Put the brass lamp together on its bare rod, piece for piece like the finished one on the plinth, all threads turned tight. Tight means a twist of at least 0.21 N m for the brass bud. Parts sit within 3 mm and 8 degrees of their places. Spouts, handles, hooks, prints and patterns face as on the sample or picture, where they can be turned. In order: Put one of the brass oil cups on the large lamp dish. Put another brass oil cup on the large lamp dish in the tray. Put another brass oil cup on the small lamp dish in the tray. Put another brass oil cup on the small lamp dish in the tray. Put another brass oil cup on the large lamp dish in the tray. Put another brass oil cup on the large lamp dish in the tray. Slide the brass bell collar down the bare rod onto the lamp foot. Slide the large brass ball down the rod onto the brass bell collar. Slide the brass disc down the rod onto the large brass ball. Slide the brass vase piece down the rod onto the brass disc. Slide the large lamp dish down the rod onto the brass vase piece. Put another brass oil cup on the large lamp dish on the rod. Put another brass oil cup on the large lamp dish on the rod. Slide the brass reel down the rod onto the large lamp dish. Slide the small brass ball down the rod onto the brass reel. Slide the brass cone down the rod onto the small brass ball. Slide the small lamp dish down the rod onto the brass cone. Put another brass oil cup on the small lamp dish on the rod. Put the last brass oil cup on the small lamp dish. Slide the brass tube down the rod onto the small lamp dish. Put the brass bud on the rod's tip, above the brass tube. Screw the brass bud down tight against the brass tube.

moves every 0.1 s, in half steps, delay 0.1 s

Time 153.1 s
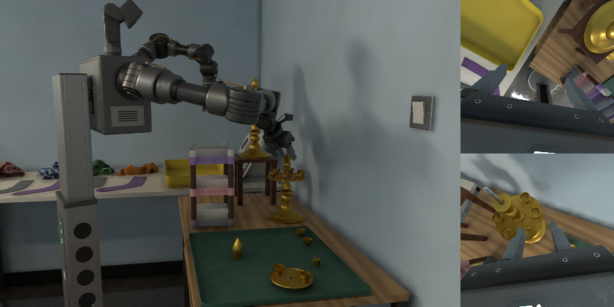C509 R556563630548577543567500425047e507507542 L472524757500600500551500414110e411442760

R518556405500534500500e471504452
R509552398500534500500
R503548399500534500500
R497546397500532500500
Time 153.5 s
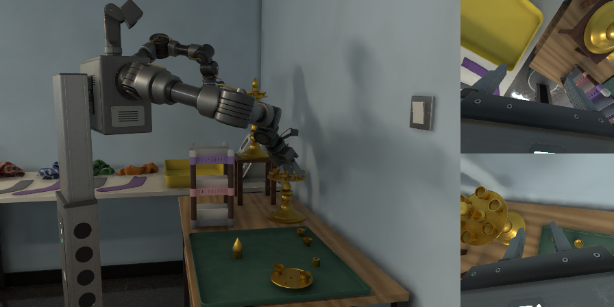C509 R560575609557577530547500411047e501508531 L472524757500600500551500414110e410442760

R494544394500532500500
R492542393500532500500
R490540393500534500500
R488536394500532500500
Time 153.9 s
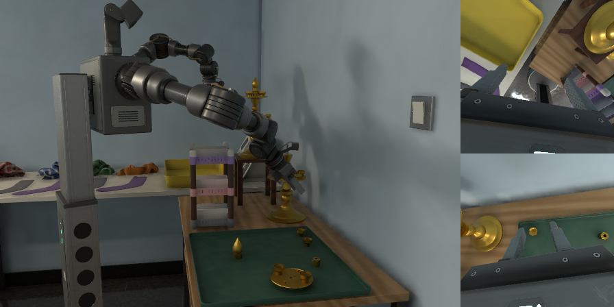C509 R558585587562577516524500403047e493508521 L472524757500600500551500414110e410442760

R484536393498532499500
R484536393498534499500
R482536392500534500500
R481536394501534498500
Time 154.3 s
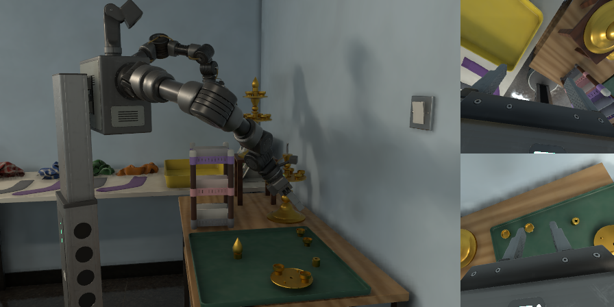C509 R555593561564577498497500400047e485505513 L472524757500600500551500414110e410442760

R479536394500534500500
R477536393500534500500
R475536393500536500500
R472536396500536500500
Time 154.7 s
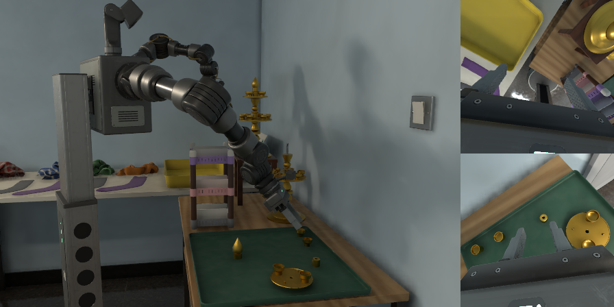C509 R551600541562577484475500403047e482503510 L472524757500600500551500414110e410442760

R472538396500536500500
R473542400498536499500
R473550409498534499500
R479552431499526502500
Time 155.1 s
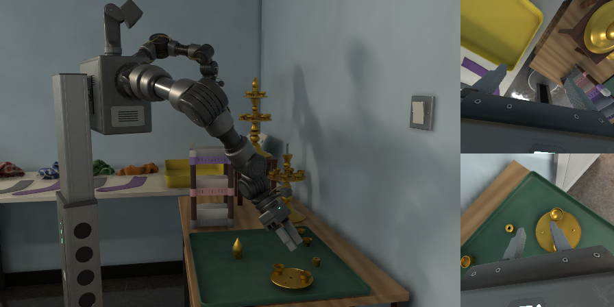C509 R544610517555576466448500415047e480505509 L472524757500600500551500414110e410442760

R487548461499514502500e509526513
R495534482500506500500e507518511
R499514496
hold
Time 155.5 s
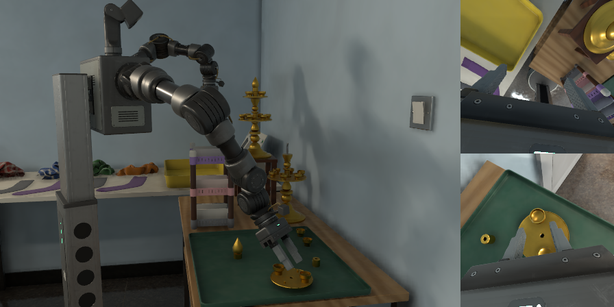C509 R543618512552577463442500419047e481509511 L472524757500600500551500414110e410442760

hold
hold
hold
R498518501
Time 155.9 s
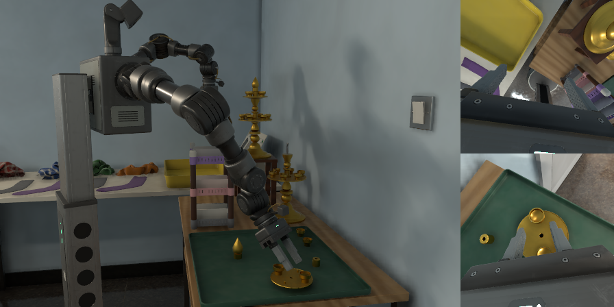C509 R543618512552577463442500419047e481509511 L472524757500600500551500414110e410442760

R496534501500498500500
R495540503
R498530499
R500518500
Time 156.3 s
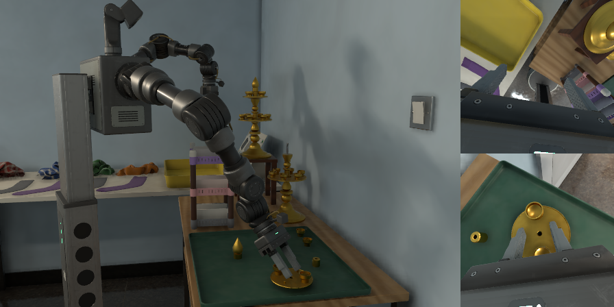C509 R542625512553577463443500418047e482514513 L472524757500600500551500414110e410442760

hold
hold
hold
R498502501500500500516
hold
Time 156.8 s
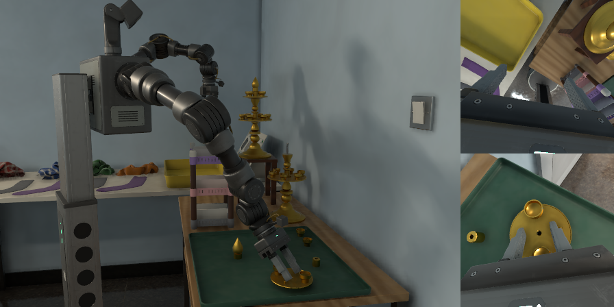C509 R542625512553576463443500418047e482515513 L472524757500600500551500414110e411442760

hold
R500502500
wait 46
R500498500
R501476504500498500500
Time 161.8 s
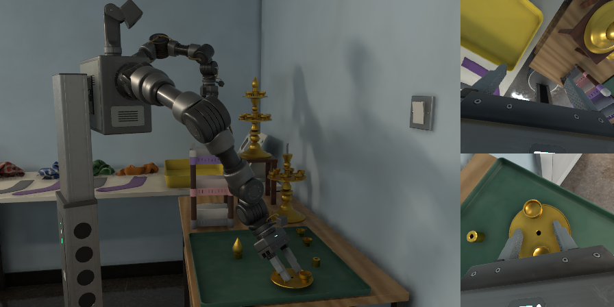C509 R542625512553576463443500418058e482515513 L472524757500600500551500414110e410442760

R505450512500496500500
R512430529500490500500
R516426551500482500500
R521432569500476500500
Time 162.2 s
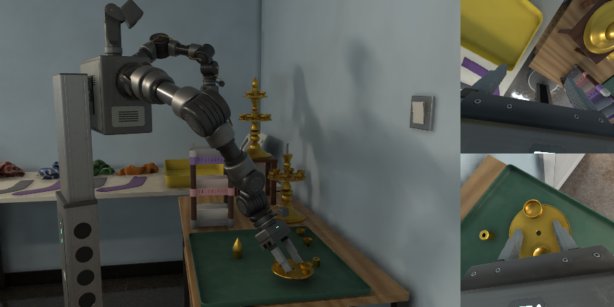C509 R544615516554577466447500415058e481506510 L472524757500600500551500414110e411442760

R525444576501474498500
R527456583501472498500
R528460588500470500500
R526460589500470500500
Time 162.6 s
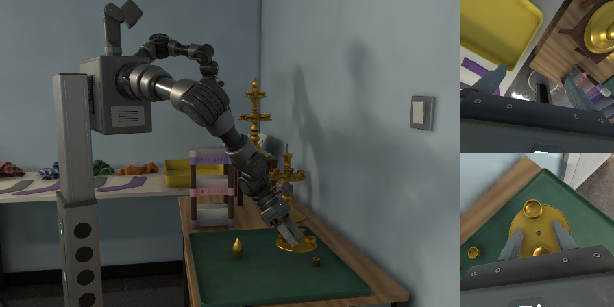C509 R548605530560577476463500407058e481503509 L472524757500600500551500414110e410442760

R522458588500470500500
R520456587501470498500
R519454585501472498500
R517450584500474500500
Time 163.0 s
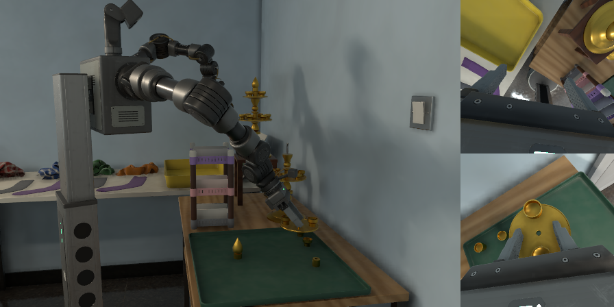C509 R553597549563577490484500401058e483503510 L472524757500600500551500414110e411442760

R515450584500474500500
R515448584501472498500e518494516
R513448583501474498500
R511444583500476500500
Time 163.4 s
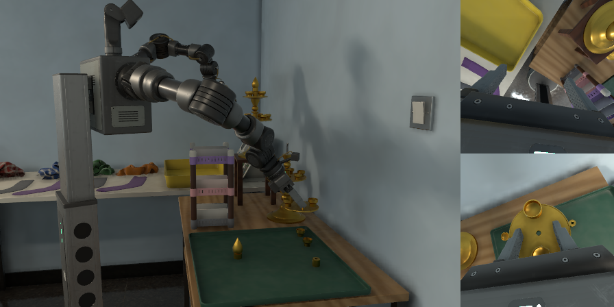C509 R557587567564577503504500400058e486503513 L472524757500600500551500414110e411442760

R509446582500476500500
R511444583501474498500
R509444582501474498500
R507446581500476500500
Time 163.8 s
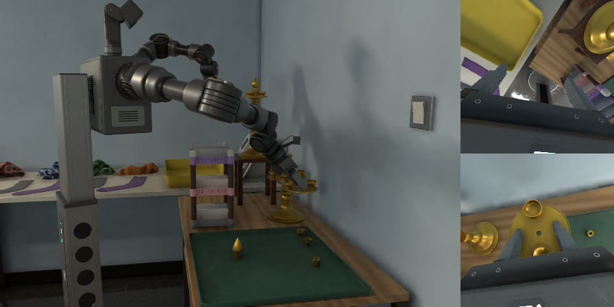C509 R560576584563577514523500403058e491503518 L472524757500600500551500414110e411442760

R507446581500476500500
R505446583500476500500
R502446584500476500500
R502448584501476498500
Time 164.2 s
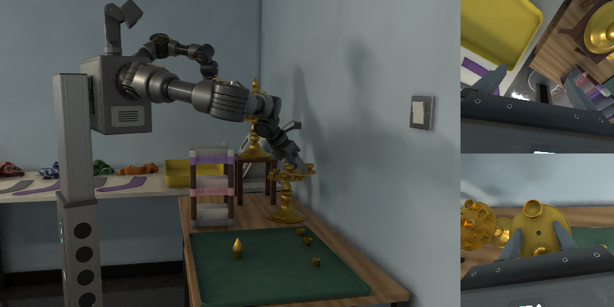C509 R561565601559577525540500408058e498504526 L472524757500600500551500414110e411442760

R500450584501476498500
R498450585500478500500e535490550
R498450585500478500500e535484552
R495452586501478498500
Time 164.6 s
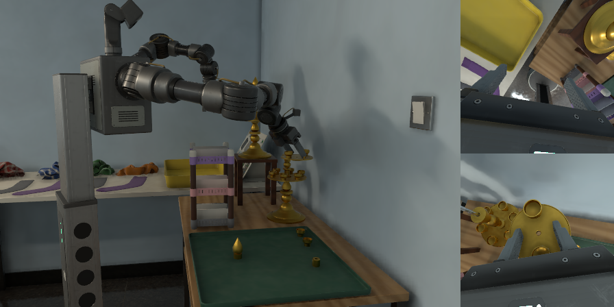C509 R562555619553577535555500417058e505503536 L472524757500600500551500414110e411442760

R491454587501478498500
R491456587500478500500
R491458587502478501500
R490464589502476501500
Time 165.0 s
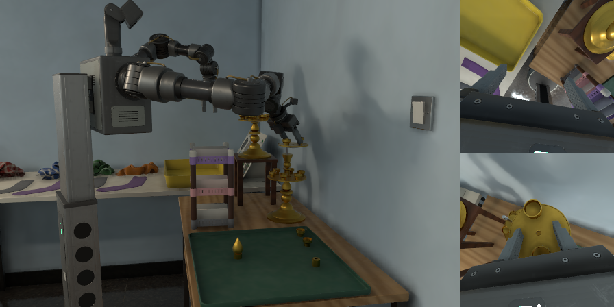C509 R560545640546577544570500428058e513500553 L472524757500600500551500414110e411442760

R490472585500478500500
R491490564501484498500
R494506542501490498500
R497508518
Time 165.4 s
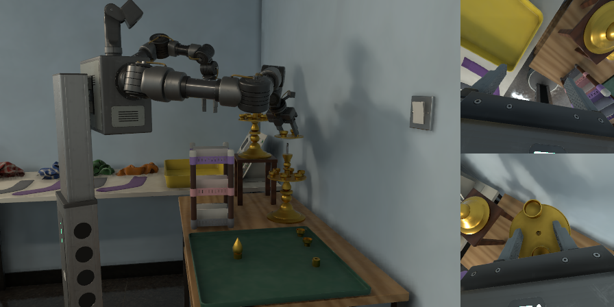C509 R559541655539577550579500438058e516499563 L472524758500600500551500414110e410442760

hold
hold
hold
hold
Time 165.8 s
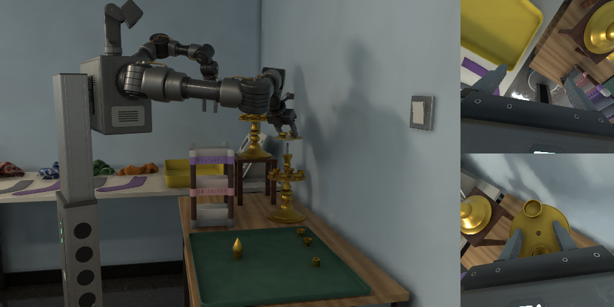C509 R559543657539577551580500440058e516500564 L472524757500600500551500414110e411442760

R496506499
R494516498
R494520498
R498518499
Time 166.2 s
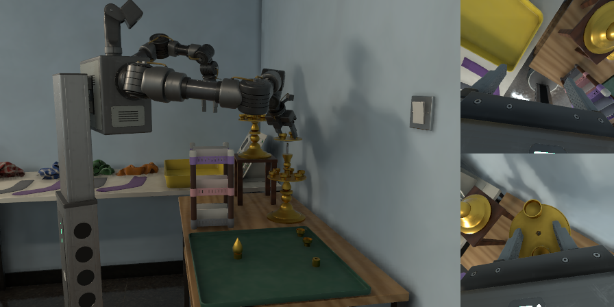C509 R558545657539577551580500440058e516502564 L472524758500600500551500414110e410442760

R498510499e499500496
hold
hold
hold
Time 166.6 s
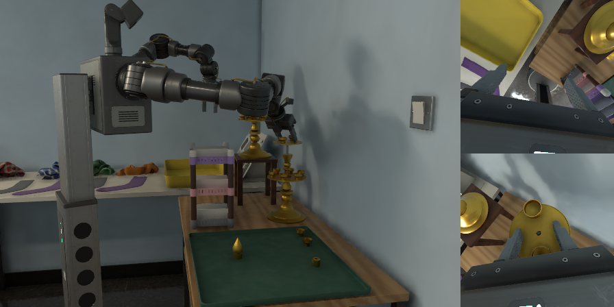C509 R558548658539577551580500439058e516502563 L472524758500600500551500414110e410442760

R497512497
R497528497
R499538498
R498538499
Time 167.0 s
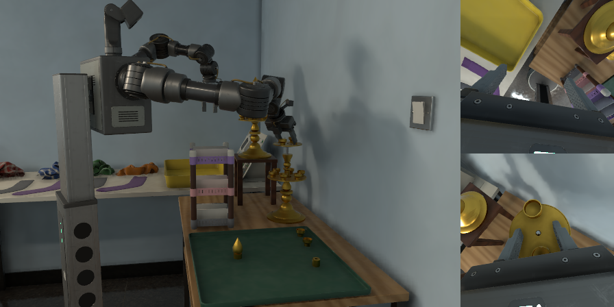C509 R558550657539576551580500439058e515504563 L472524758500600500551500414110e410442760

R496528499
R496518499
hold
R499500498
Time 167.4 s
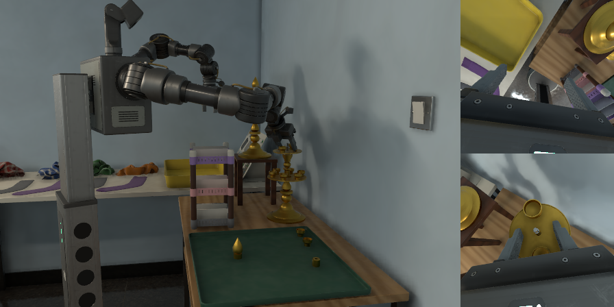C509 R558557658539576551580500439058e515508563 L472524757500600500551500414110e410442760

hold
hold
R499500498500500500490
hold
hold
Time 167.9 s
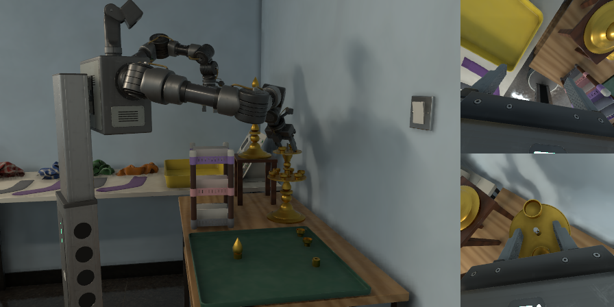C509 R558557658539576551580500439058e515508563 L472524758500600500551500414110e410442760

hold
R497498497
R488484484
R476470468500498500500
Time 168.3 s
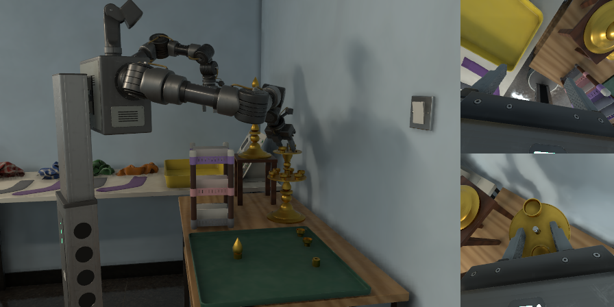C509 R558557657539576551580500439048e514508562 L472524757500600500551500414110e410442760

R464462446
R456472429500496500500
R461506426500494500500
R474544432499494502500
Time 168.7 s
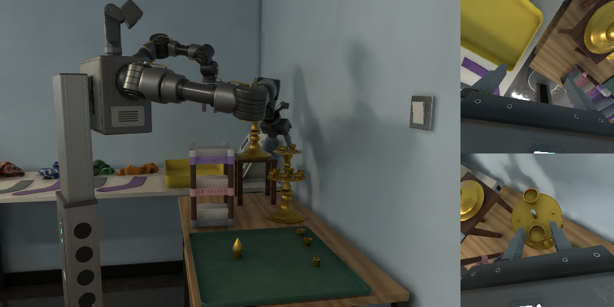C509 R551551647539576552580500441048e512505551 L472524758500600500551500414110e411442760

R494572436499498502500
R511584436500504500500e466520446
R522586432500512500500
R528582425500520500500
